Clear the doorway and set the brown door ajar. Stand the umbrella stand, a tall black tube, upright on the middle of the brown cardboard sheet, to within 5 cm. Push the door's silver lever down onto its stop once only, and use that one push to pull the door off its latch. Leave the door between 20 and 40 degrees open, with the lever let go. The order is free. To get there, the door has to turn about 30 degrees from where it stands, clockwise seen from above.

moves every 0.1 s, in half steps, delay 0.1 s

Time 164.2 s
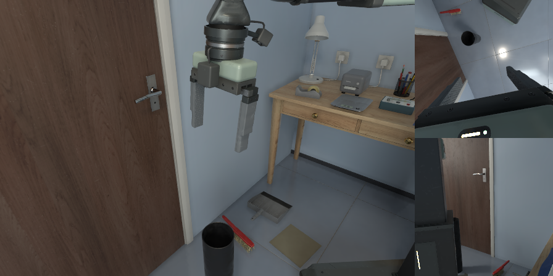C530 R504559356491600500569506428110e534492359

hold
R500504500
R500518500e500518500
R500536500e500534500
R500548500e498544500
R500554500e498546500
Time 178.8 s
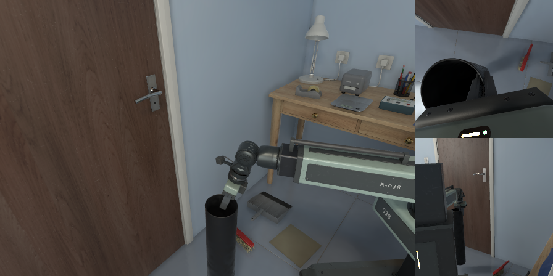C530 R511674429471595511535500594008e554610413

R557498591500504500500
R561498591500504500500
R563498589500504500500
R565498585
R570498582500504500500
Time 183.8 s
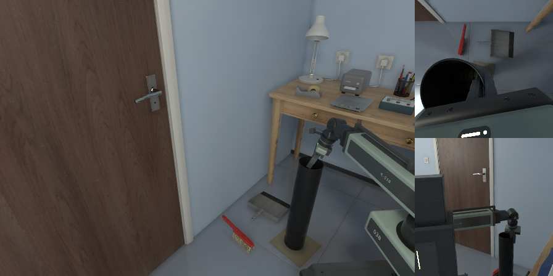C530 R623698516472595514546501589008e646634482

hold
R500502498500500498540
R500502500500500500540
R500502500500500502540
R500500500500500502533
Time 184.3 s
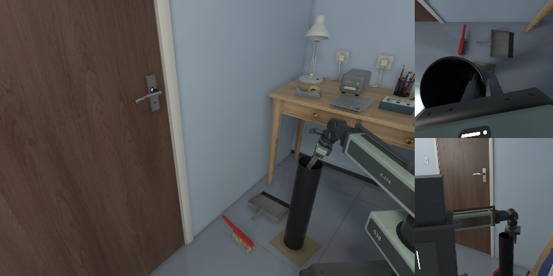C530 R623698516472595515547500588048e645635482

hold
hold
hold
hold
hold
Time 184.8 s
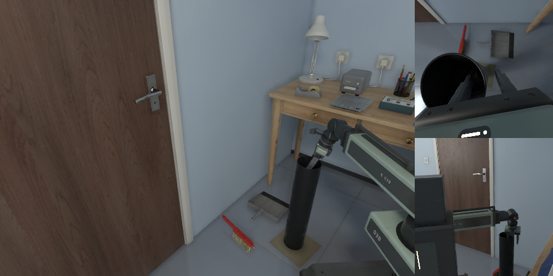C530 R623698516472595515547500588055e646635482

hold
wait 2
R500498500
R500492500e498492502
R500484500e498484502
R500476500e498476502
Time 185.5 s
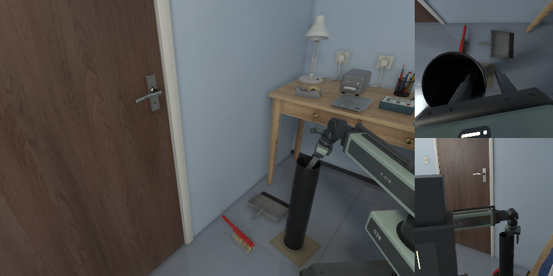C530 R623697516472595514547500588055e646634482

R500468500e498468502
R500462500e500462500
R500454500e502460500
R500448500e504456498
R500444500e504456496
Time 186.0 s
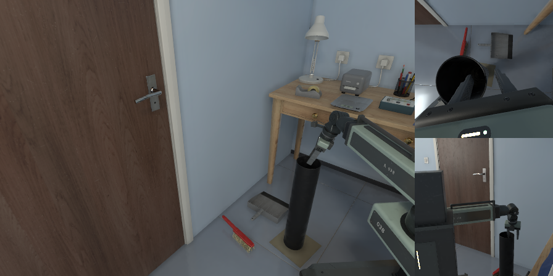C530 R623687516472595515547500588055e646625482

R500444500e504456498
R500446500e500456500
R500446500498500496500e500456500
R500448500e498456500
R500444500e502456500
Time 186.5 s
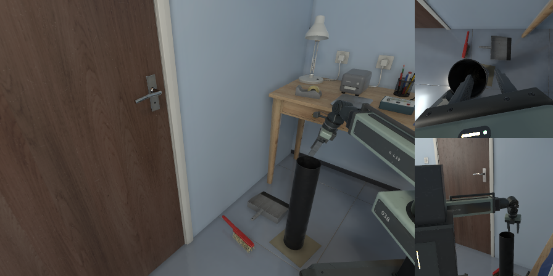C530 R624673516471595515547500588055e646610481

R498444500e502456500
R500444500e502456500
R500444500e502456500
R500444500e502456500
R500448500e500456502
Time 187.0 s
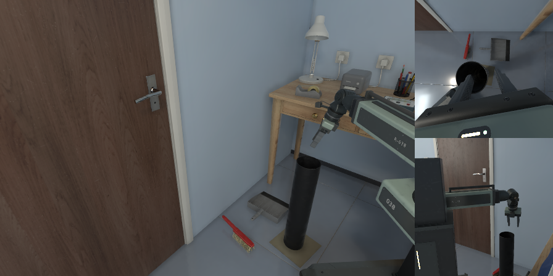C530 R624661516471594515547500588055e646598481

R500448500e500456502
R498446500e500456500
R500446500e502456500
R500446500e502456500
R500446500e502456500
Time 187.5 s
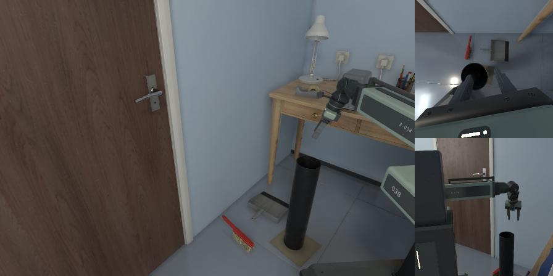C530 R624649516471595515547500588055e646585481

R500444500e502456500
R500446500e502456500
R500444500e502456500
R498446500e500456502
R500444500e502456500
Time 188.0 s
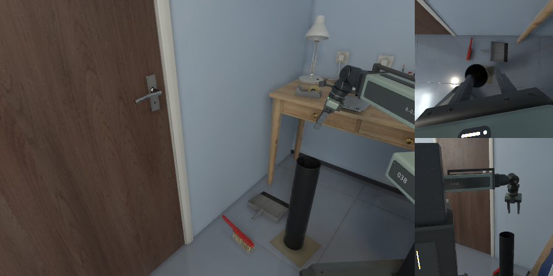C530 R624637516471594515547500588055e646575481

R500446500e502456500
R500446500e500456502
R500446500e500456502
R500446500e500456500
R500450500e500456502
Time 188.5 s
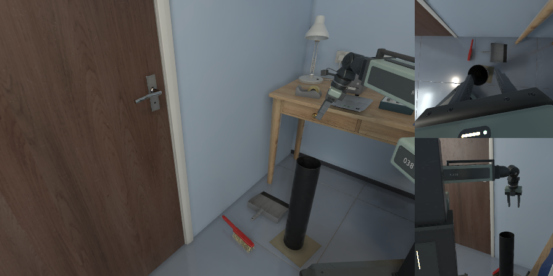C530 R624623516471595515547500588055e646560481

R500456500e495456506
R500466500e496464504
R500478500e498476502
R500488500e500488502
hold
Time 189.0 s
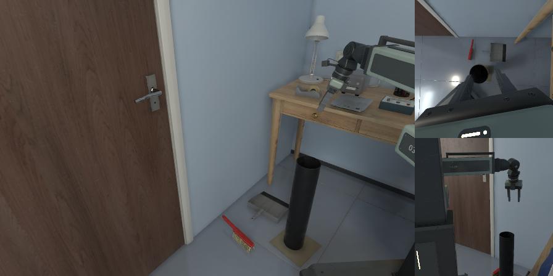C530 R624616516472595514547500588055e645552482

hold
hold
R482496502504494500500
R460494502510486503500
R428490500516476504500
R400486499523468507500
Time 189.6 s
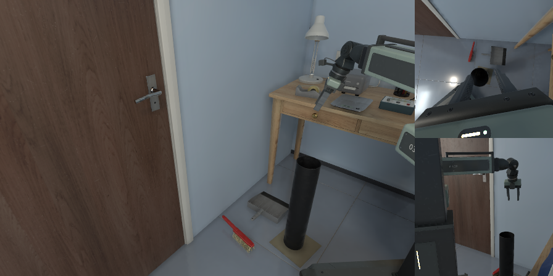C530 R615614516469594518537495593055e640552480

R384482496527462507500
R380478493527460507500
R376476493527462507500
R376474489527464509500
R377472485527464509500
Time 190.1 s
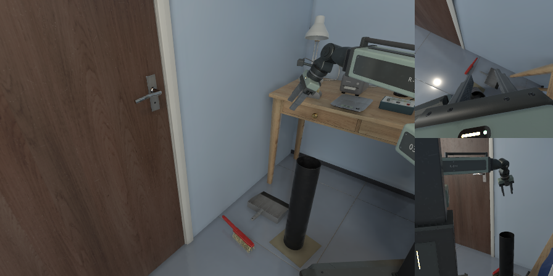C530 R582609514456586527504472596055e621552473

R380472479527464509500
R380470475529466509500
R380468473529468511500
R380466471527468511500
R383466469527468509500
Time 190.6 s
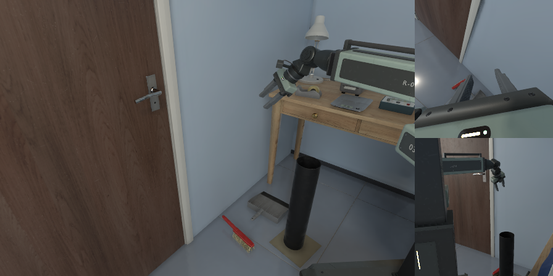C530 R550602507441574532479448583055e603552465

R383464465527470509500
R383462463527472511500
R385462463527474511500
R387460462527474511500
R388460458529474511500
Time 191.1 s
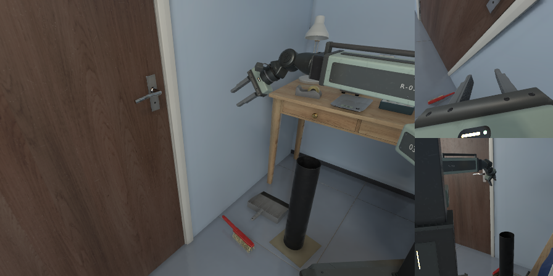C530 R522594498429562532466429562055e588552459

R388458458529476511500
R388458456529478511500
R390456456529480513500
R392454454529480513500
R393454452529482513500
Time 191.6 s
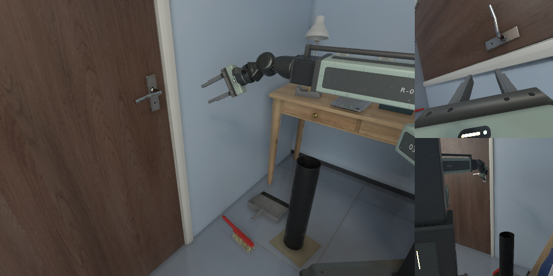C530 R489582485416545530464412530055e565552449

R393454452529484513500
R393452452529484513500
R398452453529486513500
R406454456527490513500
R429464466521492510500
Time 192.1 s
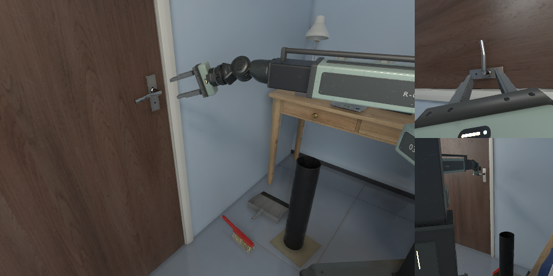C530 R461570472408528529471404501055e544552441

R456476479513496505500
R481486492508498503500
hold
hold
hold
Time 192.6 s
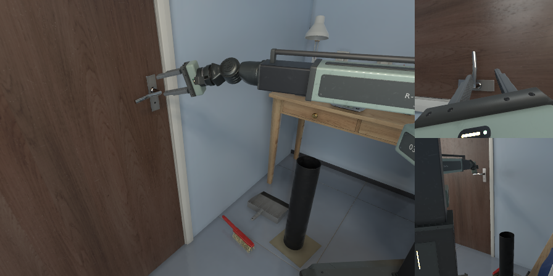C530 R455567469407523528474404494055e540552439

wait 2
R484512496494496495500
R466524494491494491500
R448534494487492489500
R436540493481490486500
R428544494480490484500
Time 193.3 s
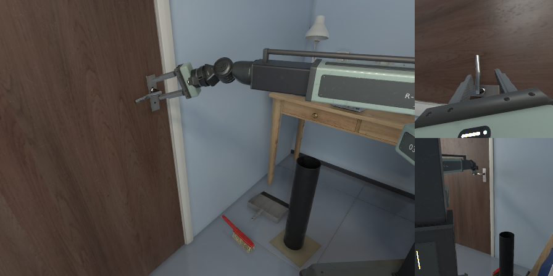C530 R447573468408532522468405500055e529552443

R430544498478492484500
R439540504480496484500
R449534507483498486460
R465524504489500489460
R479516504493500493460
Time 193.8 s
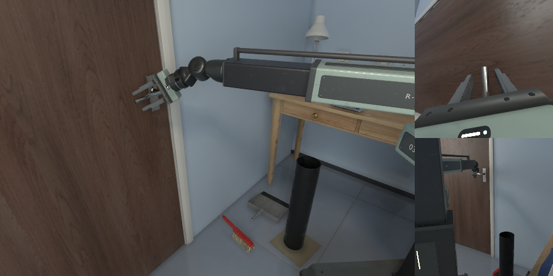C530 R430583469412547510455412515055e510552451

R492506501496500496460
R498504500500500498482
hold
hold
R500512502511498493500
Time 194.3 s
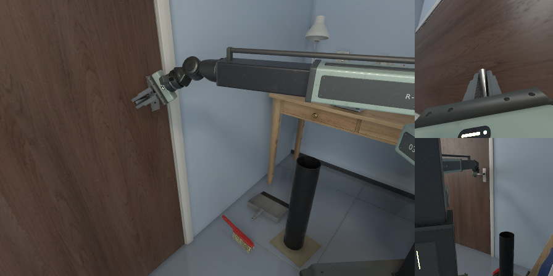C530 R428584469413548509454413518018e509552452

R502524502520498484500
R503534506531496477500
R507540509535494472500
R509542511538494468500
R513542513536494466500
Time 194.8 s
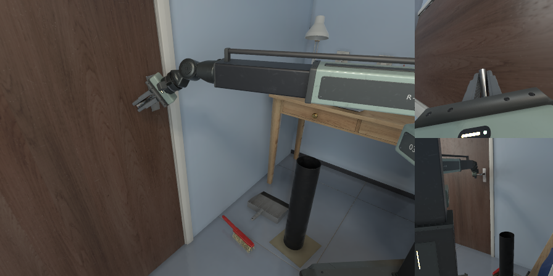C530 R429590470420557520442418501018e505552446

R515540514534496465500
R516540516532498461500
R516534516528500463500
R516528516524502466500
R513522511517504474500
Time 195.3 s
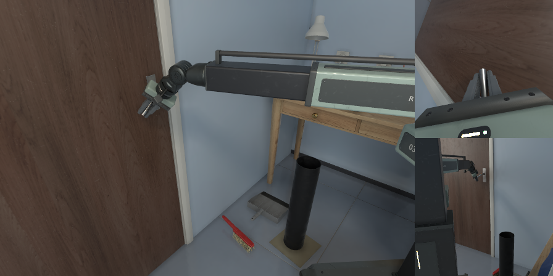C530 R433598474437569537423438483019e498552440

R509514509512504481500
R506510505507502487500
hold
R502506502
hold
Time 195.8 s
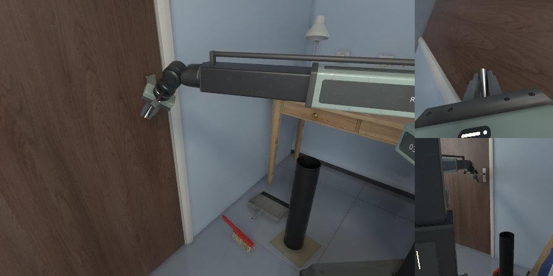C530 R434599475443571542418446482019e496552439

hold
R506510505507502487500
R509514509510506481500
hold
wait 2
R510512501503502490500
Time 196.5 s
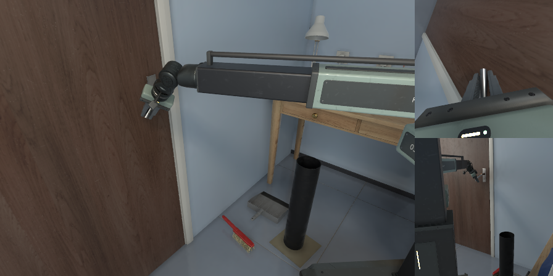C530 R435600475448572546415450482020e493552437

R521512492503504490500
R535512474501506492500
R547510457499508494500
R553506437496508500500
R550500425493506507500
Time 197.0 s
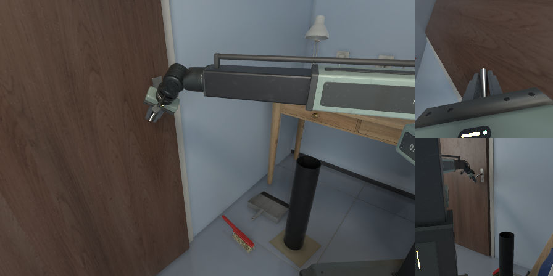C530 R444600465450571549415448490020e501552425

R543492416488504517500
R538484408485504525500
R534480407483506528500
R530478409481506528500
R528478412481506528500
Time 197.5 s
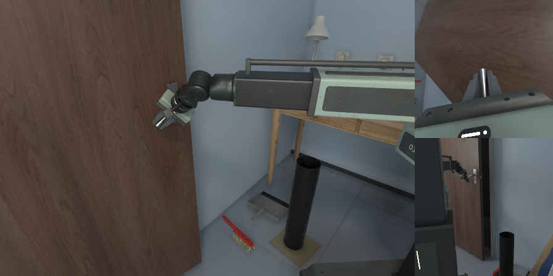C530 R454594442437562546432427507019e521552406

R526478412479508528504
R528478410481512526500
R528478408483512524500
R526482408486512521500
R526486412488512515500
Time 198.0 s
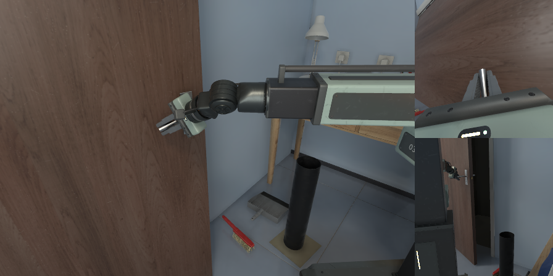C530 R462587418428552546457415529018e535552385

R521492422493512509500
R517496431495510506500
R512498445496506504500
R508500459498504502540
R503502474500502500540
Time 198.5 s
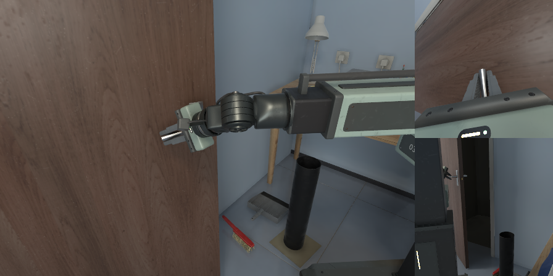C530 R467584401430549552468413538018e539552368

R502502484500500498540
R499504494500498498540
R498504498500496496531
R500502500500498498500
R500502500
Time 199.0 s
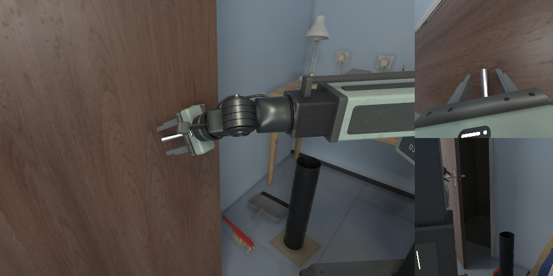C530 R468584399430549552468413538060e539552366

hold
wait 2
R504490484506498503500
R510476467514496503500
R516462447521494506500
R519454434525492509500
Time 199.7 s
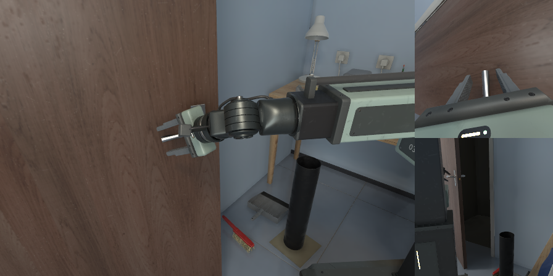C530 R469582395428546553468411533060e541552363

R520450428527492509500
R517452433525494509500
R513464451517496506500
R507478469512498503500
R503488486
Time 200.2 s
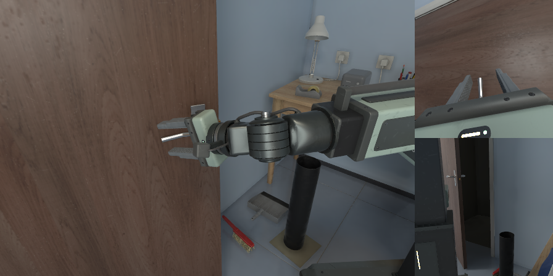C530 R474571377422528557473404511060e550552346

hold
R500498500500500500500
hold
hold
hold
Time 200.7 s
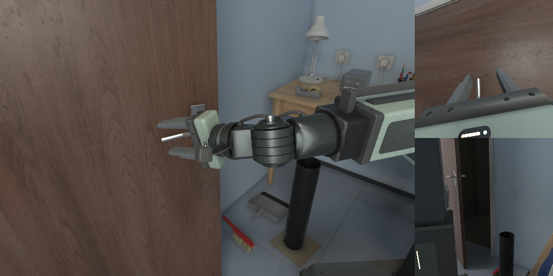C530 R474570376422526557474404509060e550552345

hold
hold
hold
hold
hold
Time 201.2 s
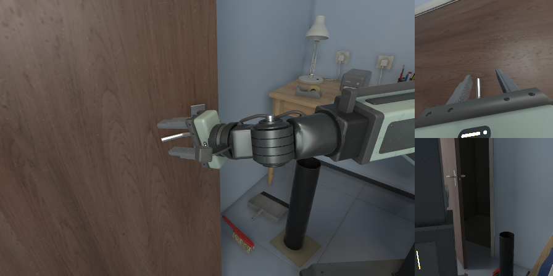C530 R474570376422526557474404509060e550552345

done
